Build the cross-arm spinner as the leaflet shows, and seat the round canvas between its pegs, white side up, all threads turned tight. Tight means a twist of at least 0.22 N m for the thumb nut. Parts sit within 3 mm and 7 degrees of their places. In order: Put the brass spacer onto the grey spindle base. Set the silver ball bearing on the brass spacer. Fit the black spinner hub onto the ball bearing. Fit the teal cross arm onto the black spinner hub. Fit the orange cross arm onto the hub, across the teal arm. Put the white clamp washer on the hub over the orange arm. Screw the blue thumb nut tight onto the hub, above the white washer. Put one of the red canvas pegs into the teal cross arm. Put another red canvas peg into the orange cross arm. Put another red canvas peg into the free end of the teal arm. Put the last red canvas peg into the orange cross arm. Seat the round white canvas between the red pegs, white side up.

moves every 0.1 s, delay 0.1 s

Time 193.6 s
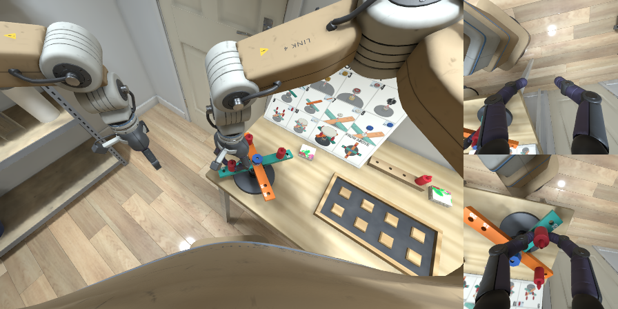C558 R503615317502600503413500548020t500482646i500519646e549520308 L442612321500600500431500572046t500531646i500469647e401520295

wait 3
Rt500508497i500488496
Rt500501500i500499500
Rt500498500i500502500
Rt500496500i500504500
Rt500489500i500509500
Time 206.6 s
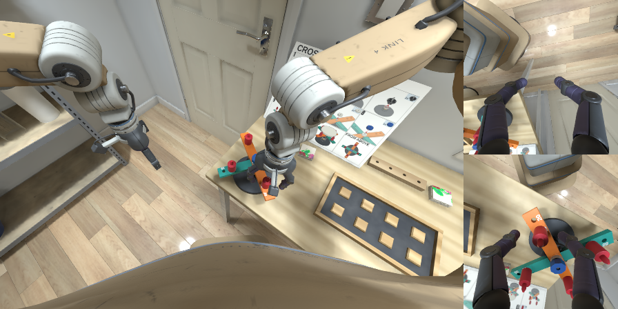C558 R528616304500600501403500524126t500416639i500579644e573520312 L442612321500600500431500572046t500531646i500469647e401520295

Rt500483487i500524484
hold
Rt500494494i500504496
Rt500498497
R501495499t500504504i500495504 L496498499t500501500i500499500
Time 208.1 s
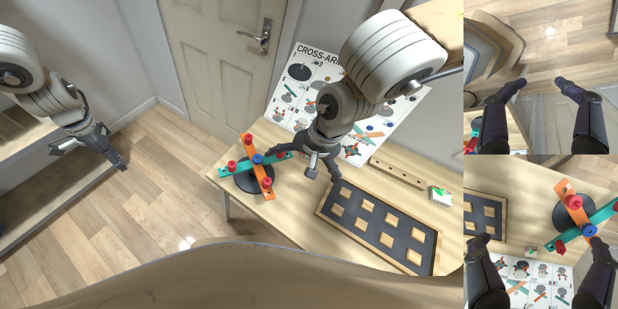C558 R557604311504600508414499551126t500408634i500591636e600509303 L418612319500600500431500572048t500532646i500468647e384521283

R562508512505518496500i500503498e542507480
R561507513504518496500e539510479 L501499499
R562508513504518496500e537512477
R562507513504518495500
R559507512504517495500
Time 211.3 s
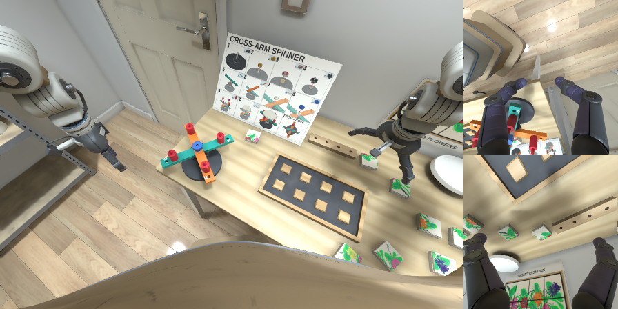C558 R610612323522597513453499588126t500406633i500593634e626519286 L417612320500600500431500572048t500532646i500468647e380521283

B481462477
B486470482
B491481489
B496491495
hold
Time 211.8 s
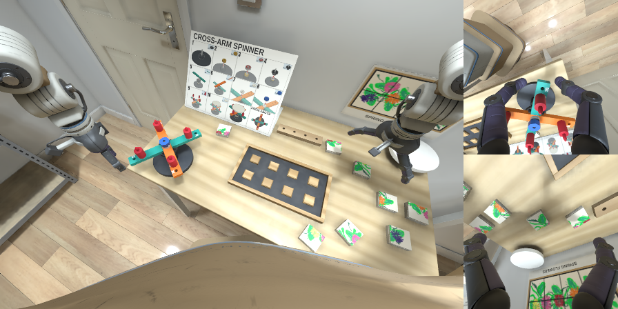C558 R610612323522597513453499588126t500406633i500593634e628519285 L417612320500600500431500572048t500532646i500468647e382521284

hold
hold
hold
R508500500
R517501504
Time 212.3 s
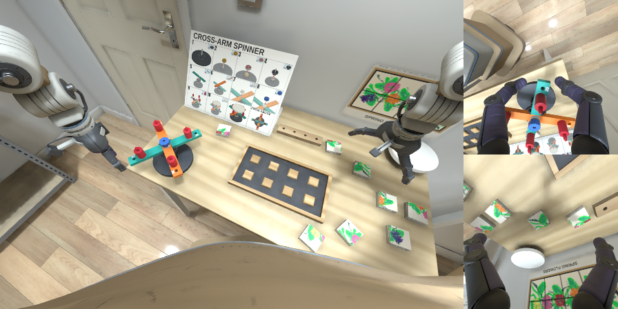C558 R611612323523597513453500588126t500406633i500593634e630519283 L418612320500600500431500572048t500532646i500468647e384521284

R530502508 L499499499
R542503511
R552505514
R558506516e509515489
R562506516e506517494
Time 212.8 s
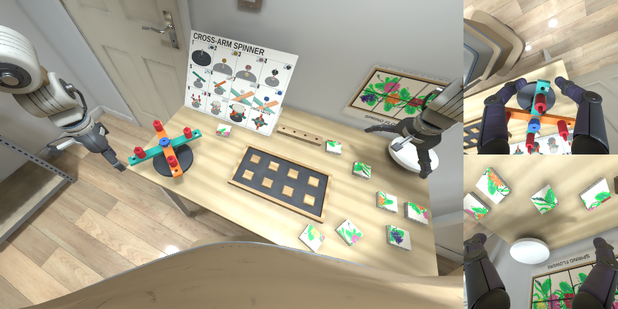C558 R633615330522597512453500588126t500406633i500593634e635524276 L417612320500600500431500572048t500532646i500468647e383521284

R561505516e501516502
R558505516501499499500
R554505515
R545507513
R534509510
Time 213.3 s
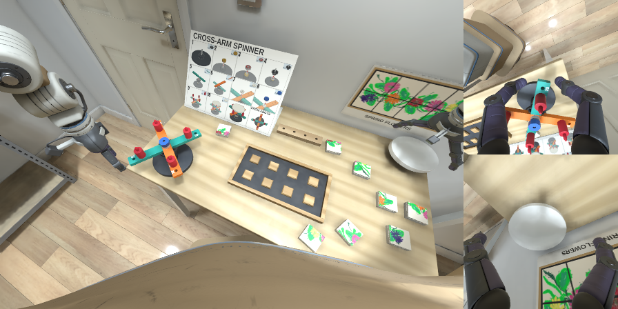C558 R662619338522597512452499588126t500406633i500593634e633531281 L417612320500600500431500572048t500532646i500468647e383521284

R519511505
R508512502
R501508500
hold
hold
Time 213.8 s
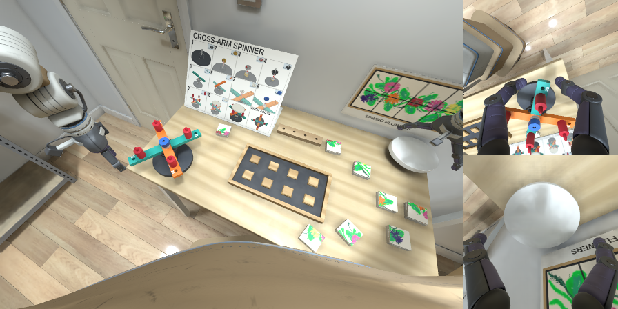C558 R668624340522597513452500588126t500406633i500593634e630535285 L417612319500600500431500572048t500532646i500468647e383521284

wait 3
R498498498
hold
R499497498
R499497498
hold
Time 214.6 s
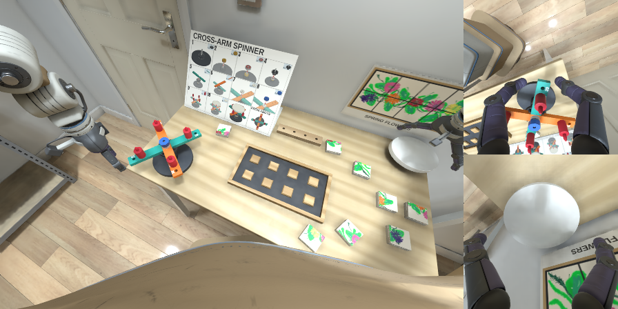C558 R668624340522597513452499588126t500406633i500593634e630534284 L417612320500600500431500572048t500532646i500468647e383521284

hold
R499505499499500500500
R499513500
R498518501
R498519500
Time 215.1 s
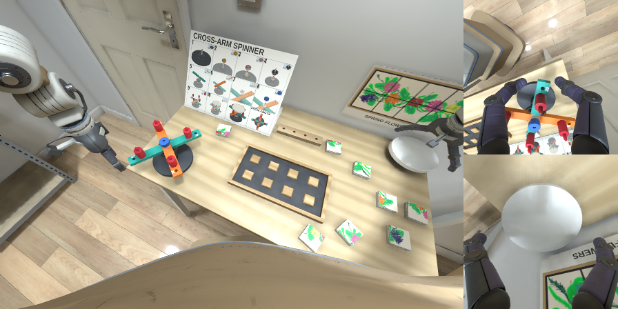C558 R668629340522597512452500588126t500406633i500593634e628538287 L417612320500600500431500572048t500532646i500468647e383521284

R499517499
R499513499
R499506498
hold
hold
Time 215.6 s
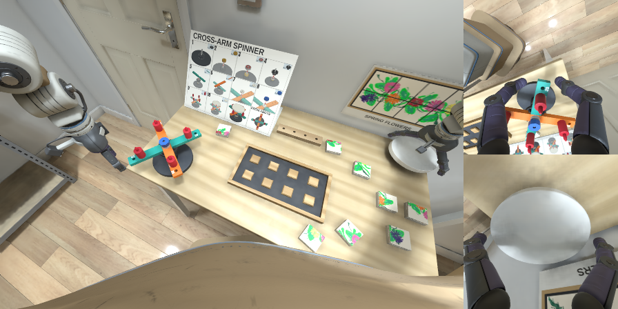C558 R668635340522597512452500588126t500406633i500593634e626542289 L417612319500600500431500572048t500532646i500468647e383521283

hold
Rt500508505i500495503
hold
Rt500507505
Rt500504503i500495504
Rt500503502
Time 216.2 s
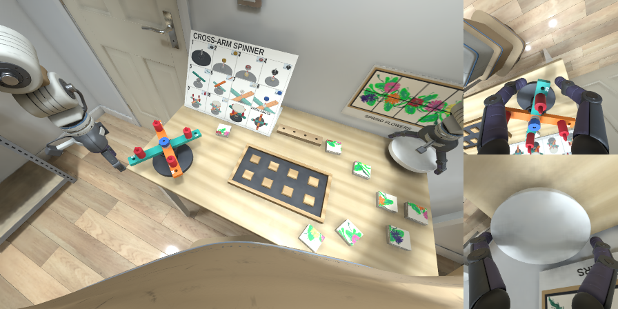C558 R668635340522597512452500588126t500415639i500588638e626542289 L417612320500600500431500572048t500532646i500468647e383521284

Rt500504503i500496503
Ri500494504
Rt500503502i500494503
Rt500504502i500495503
Rt500504502i500498501
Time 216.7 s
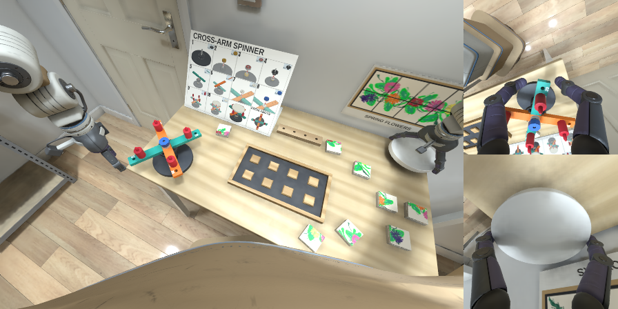C558 R668635340522597512452500588126t500419642i500582642e626542289 L417612320500600500431500572048t500532646i500468647e383521284

Ri500493503
Rt500508503i500484506
R499497499t500513505i500476508
R499489498
R496480498500499500500t500514505
R485472499500495500500
R471470499500491500500
R453475499500485500500
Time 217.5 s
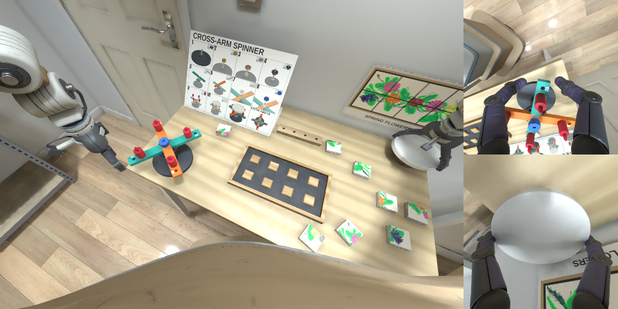C558 R662626340522597513446500584126t500420642i500580643e631535284 L417612319500600500431500572048t500532646i500468647e383521283

R440483500500480500500
R433488501500478500500
R430489501500477500500
R429490500500477501500
R429489500499476501500e490492514
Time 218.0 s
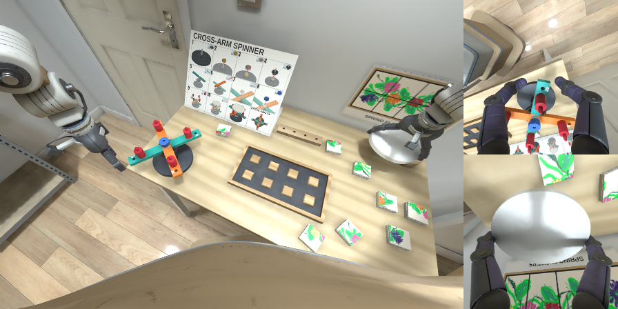C558 R633620341517596520422501562126t500420642i500580643e634531279 L417612320500600500431500572048t500532646i500468647e383521284

R431490500499477501500e486490519
R430489501499477501500
R431490500499477501500
R430489500500477501500
R430490500500477500500
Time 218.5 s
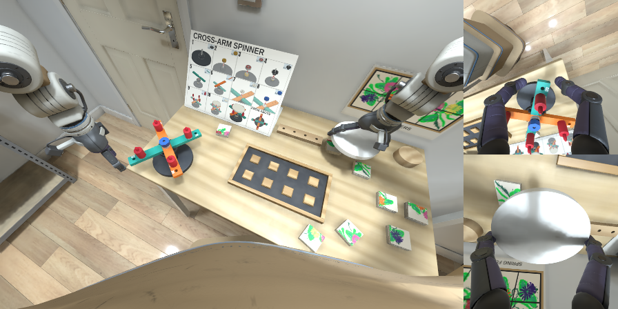C558 R598615342507597525403501526126t500420642i500580643e625526290 L417612320500600500431500572048t500532646i500468647e384521284

R432490500499477500500e467491529
R431489501499477501500e462490529
R432489501500477501500e461491526
R433489501500477501500e458494524
R433489500500477501500e455496522
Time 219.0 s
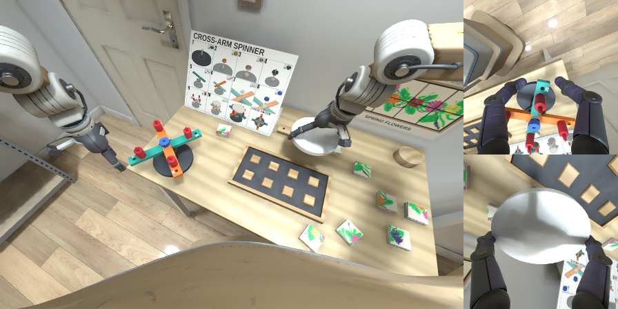C558 R563611343497597525401501485126t500420642i500580643e607522304 L417612319500600500431500572048t500532646i500468647e384521283

R432489501500477501500e453494519
R432489501500477501500
R434490501500478500500
R434490500500478500500
R435490500500478501500
